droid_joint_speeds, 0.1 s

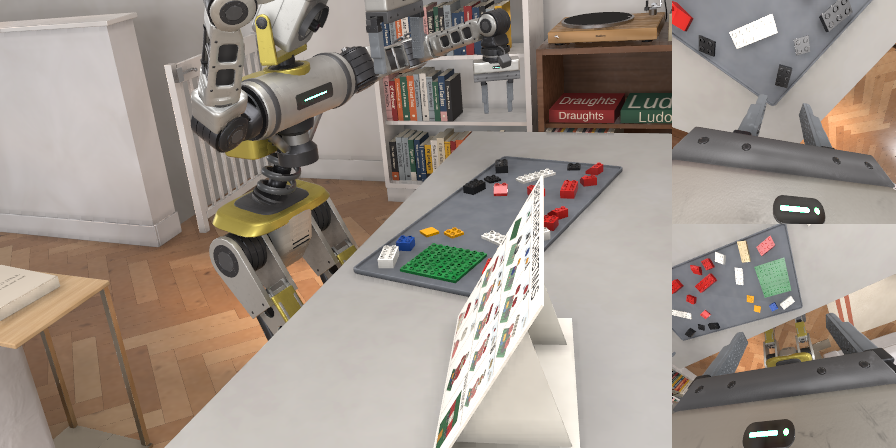R joints 151 14 -121 75 -32 99 -132, 396 -75 428, 0 0 -100, 0 -100 0, 110. L joints 119 105 -102 114 90 -108 -50, 275 490 173, 0 0 -100, -86 -51 0, 46. Torso joints 352. Base. Camera 1234 -1235 717, -62 69 -38, 77 62 -13

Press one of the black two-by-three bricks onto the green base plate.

[0.00, 0.01, 0.00, 0.01, 0.00, -0.01, 0.00, 0.00, -0.24, 0.12, -0.28, 0.06, -0.19, 0.49, -0.05, 0.58, 0.001, 0.000, 0.000, 0.00]
